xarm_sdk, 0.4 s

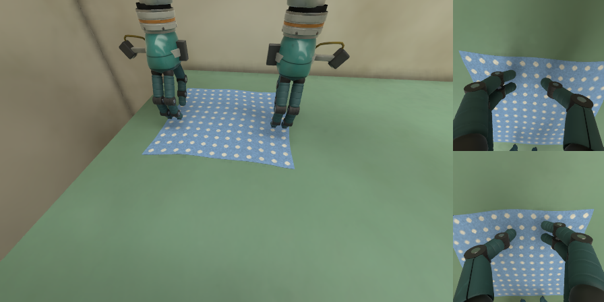R 515 -69 39, 0 0 -100, -100 2 0, 40, tips 0 -29 145, 12 28 147, -12 28 147. L 518 166 39, -1 0 -100, 100 -2 -1, 40, tips 0 29 145, 12 -28 147, -12 -28 146. Base. Head 7 46. Camera 188 10 242, 69 8 -72, 12 -99 0
right.set_servo_cartesian([514.6, -69.2, 38.8, 179.9, -0.1, -91.0])
right.set_gripper_position(273)
right.move_thumb(0.0, -29.2, 145.4)
right.move_index(11.5, 28.3, 146.7)
right.move_middle(-11.5, 28.4, 146.7)
left.set_servo_cartesian([518.2, 165.8, 39.0, -179.6, 0.2, 88.9])
left.set_gripper_position(271)
left.move_thumb(0.0, 29.1, 145.1)
left.move_index(11.5, -28.4, 146.5)
left.move_middle(-11.5, -28.2, 146.4)
base.move(0.0, 0.0, 0.0)
head.move(6.9, 45.7)

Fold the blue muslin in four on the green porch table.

right.set_servo_cartesian([535.9, -73.8, 37.0, 180.0, -0.1, -91.0])
right.set_gripper_position(271)
right.move_thumb(0.0, -29.4, 145.3)
right.move_index(11.5, 28.0, 146.7)
right.move_middle(-11.5, 28.8, 147.1)
left.set_servo_cartesian([540.7, 168.8, 36.7, -180.1, 0.1, 88.4])
left.set_gripper_position(276)
left.move_thumb(0.0, 29.4, 145.2)
left.move_index(11.5, -28.9, 146.3)
left.move_middle(-11.5, -28.3, 146.3)
base.move(0.0, -0.1, 0.0)
